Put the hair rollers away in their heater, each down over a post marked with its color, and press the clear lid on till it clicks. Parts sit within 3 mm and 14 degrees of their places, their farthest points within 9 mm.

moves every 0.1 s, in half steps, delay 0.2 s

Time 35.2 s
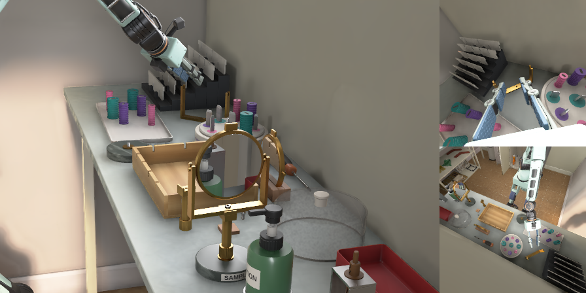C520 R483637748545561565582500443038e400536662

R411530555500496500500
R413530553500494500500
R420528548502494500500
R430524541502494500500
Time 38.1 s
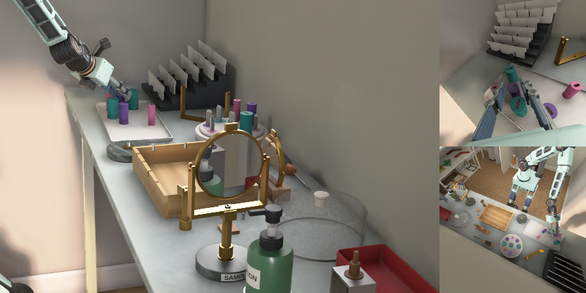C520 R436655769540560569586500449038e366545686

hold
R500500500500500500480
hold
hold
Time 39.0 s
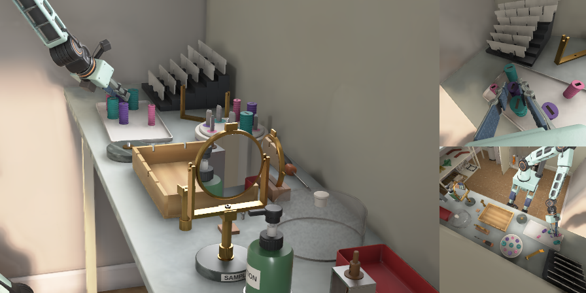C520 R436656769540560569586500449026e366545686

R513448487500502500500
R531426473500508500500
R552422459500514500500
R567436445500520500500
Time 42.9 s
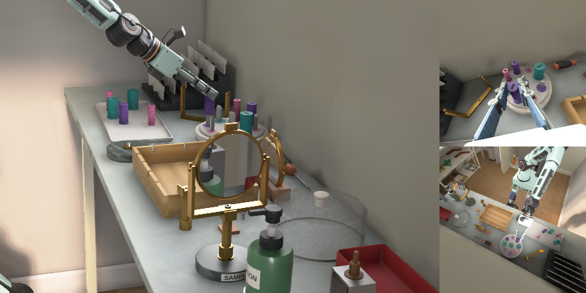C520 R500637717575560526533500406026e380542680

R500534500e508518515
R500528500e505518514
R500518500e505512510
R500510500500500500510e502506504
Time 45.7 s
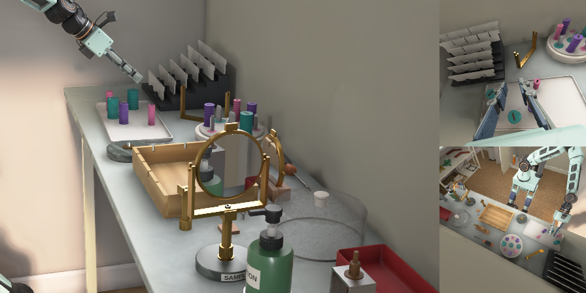C520 R442640765565571527539499408031e343551689

R443522550499496506500e487524513
R459522536
R476522520500498502500
R489514509500498502500
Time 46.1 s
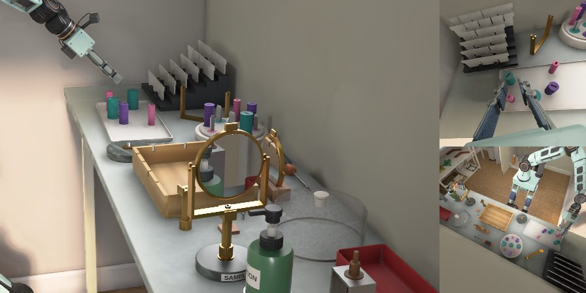C520 R428645777562574527541500409031e339558692

hold
hold
R500500500
hold
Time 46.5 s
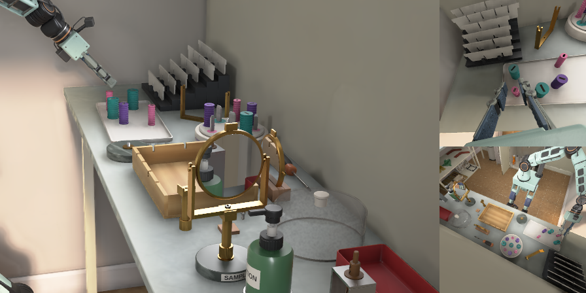C520 R426647778561574528542500409031e339558693

R502506500
R502518500
R502528500
R500534500
R500532500
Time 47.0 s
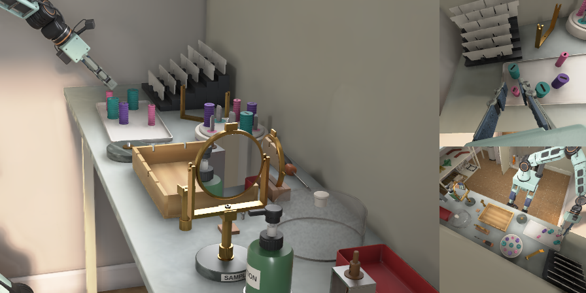C520 R426650779561574528542500409031e339560694

R500520500
R500510500
hold
hold
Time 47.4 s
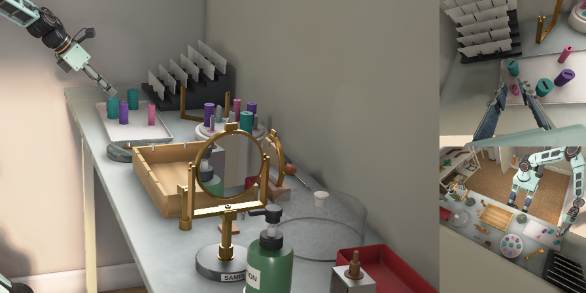C520 R426655778561574528542500409031e339563695

R500500500500500502481
hold
hold
hold
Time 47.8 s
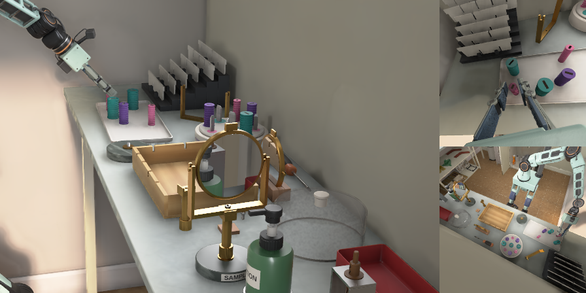C520 R426655778560575528542500409020e340562695

R500496500
R502482500
R508466495500500500490
R532454479
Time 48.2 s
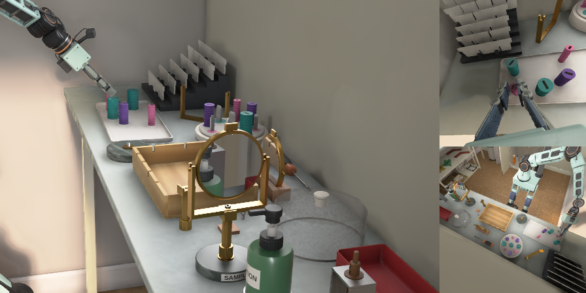C520 R427653778560575528542500409020e340561695

R560452460
R579462448
R583474444
R585482443e549470483
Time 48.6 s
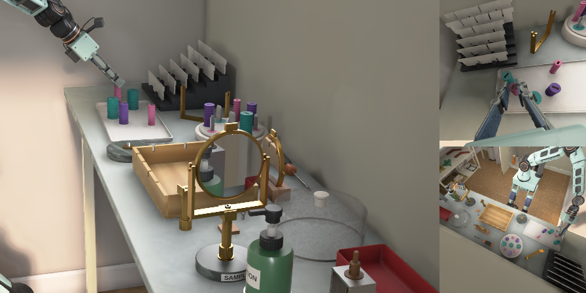C520 R440644770560575528542501409019e347552691

R585484443
R585484443
R587482441498498498500
R587482441
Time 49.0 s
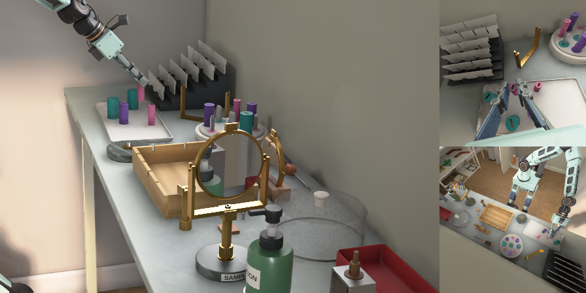C520 R456641759560575528542501409019e359546687

R585484443
R583484444
R585484441
R585484441502498502500
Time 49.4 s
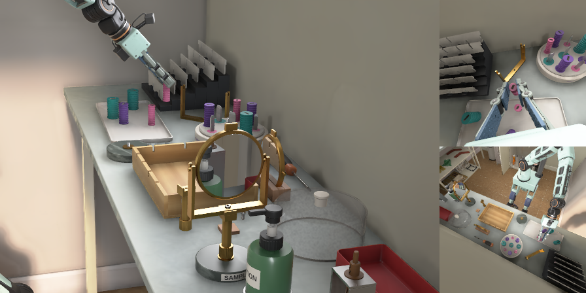C520 R475638747561574528543499410019e374541681

R587484443
R585482443
R583484444e573492448
R583484444e576496440
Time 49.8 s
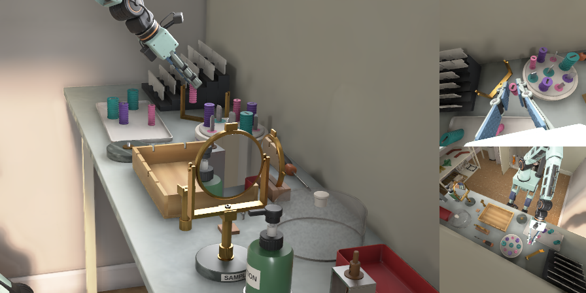C520 R496634733560575529544500410019e390537671

R587484441e576502436
R585484441e574508434
R585484441500498500500e574512432
R579490446e566518437
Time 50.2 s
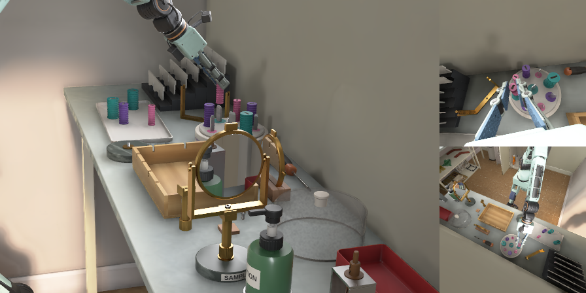C520 R514630721560575529544500410019e406538658

R573494450e561522442
R558504460e550524453
R543512470e539522466
R526518483e524516483
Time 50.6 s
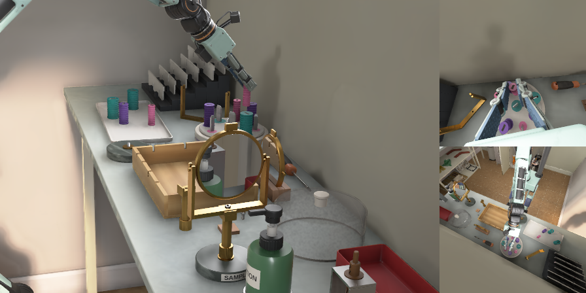C520 R528630711560575529544500410019e420542646

R511516493e510508495
Re502504502
hold
hold
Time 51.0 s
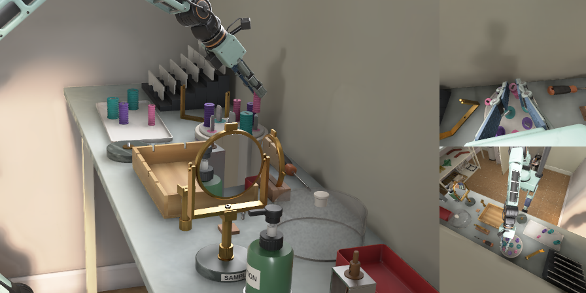C520 R531632710560575529545500410019e423545644

R500500500
hold
R500504500
R500508498
R500510498
R498510500
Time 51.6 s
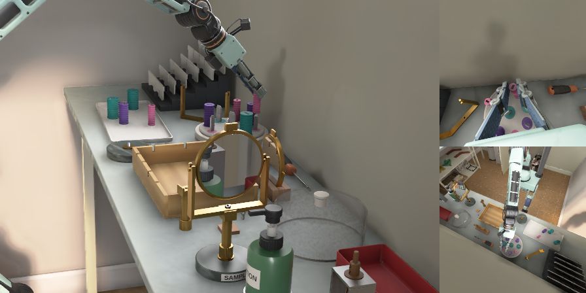C520 R531633710560575529544500410019e424545644

R498510500
R500510500
R500510500
R500510500
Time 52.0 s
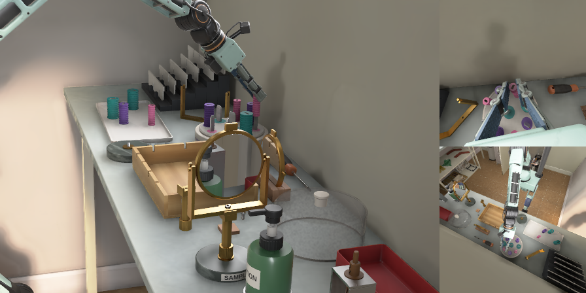C520 R531635710560574530544500410019e424546644

hold
hold
hold
hold
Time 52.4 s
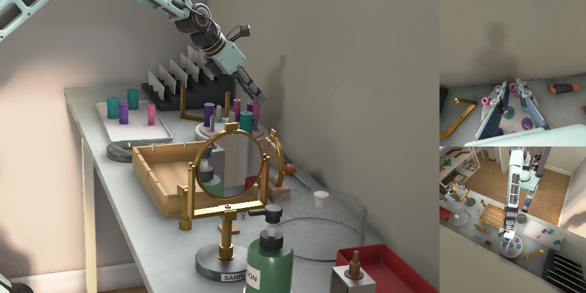C520 R531636710560575529544500410019e424546645

R500514498
R500528498
R500536500
R500532500
R500524500
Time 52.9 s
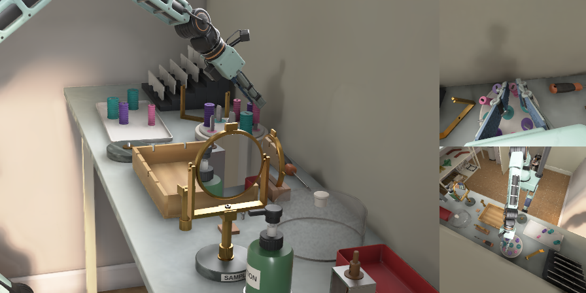C520 R531642710560575529544500410019e425548646

R500514500500500498510
R498506500500500498508
R498502500
hold
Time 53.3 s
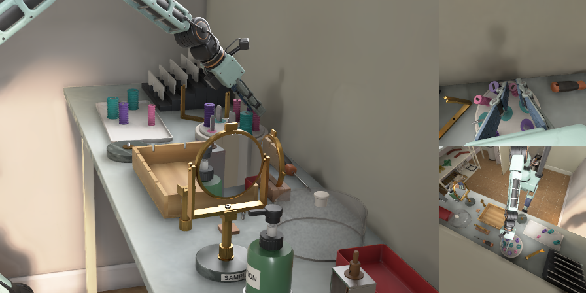C520 R531645710561574529544499410028e425549648

R502496500
R500480500
R500460500
R494434503
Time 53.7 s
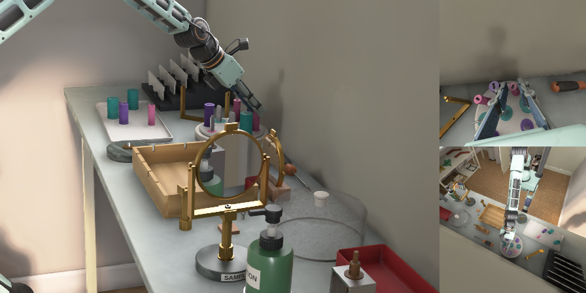C520 R531642710561574529544499410028e425549647

R483422508500498500511
R452436521502496498500
R423472534502496498500
R406500546502496496500
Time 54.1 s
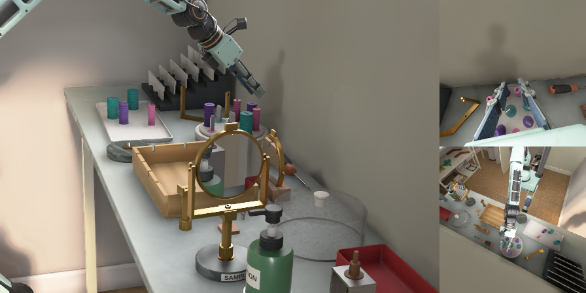C520 R524628713561573531546500411039e419541644

R408514541502496496500
R405522540502496496500
R407524539502496498500
R406526544502496498500
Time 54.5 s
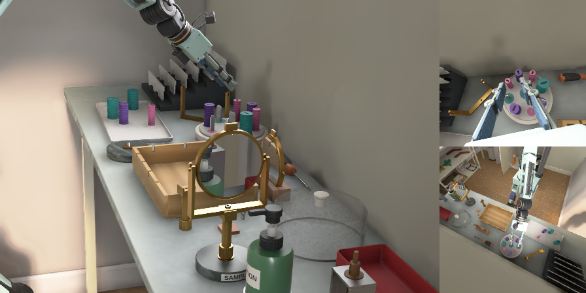C520 R503632721562570534549500413039e403533654

R410524541502496496500
R408524541502496496500
R406522542502496496500
R410522541502498496500e407516553
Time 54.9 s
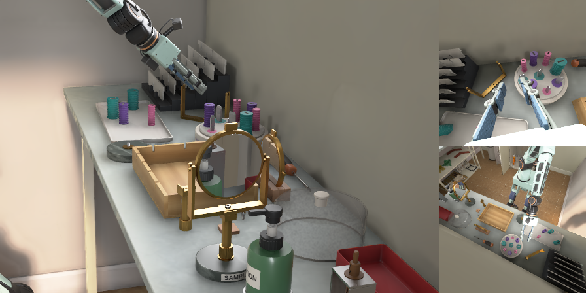C520 R486636729563568538551500414039e383533668

R408522541502496496500e408520545
R409522539502496496500
R410522541502496496500
R408524543502496496500
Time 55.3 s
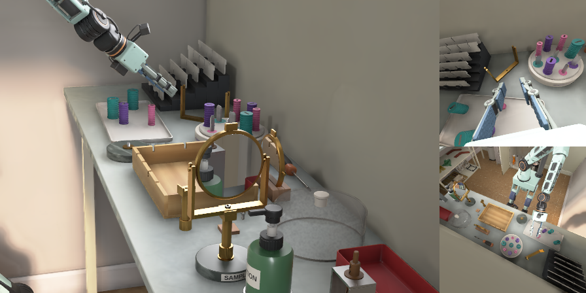C520 R463642738564565541554501416039e363537679

R411524539502496496500
R421520534502496496500
R433518529
R454512521502498498500
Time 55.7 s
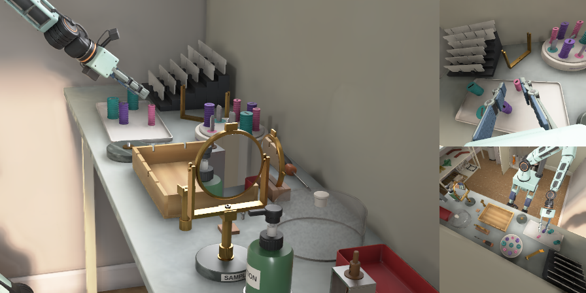C520 R447646745564563543556500417039e343545684

R473508513502498498500
R488504505
hold
hold
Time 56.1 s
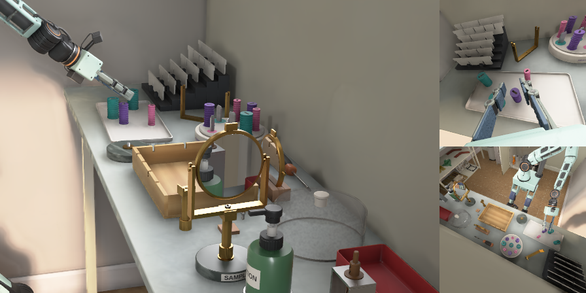C520 R440648748565562544557500418039e335549685

R500512500
R500524500
R500534500
R500534500
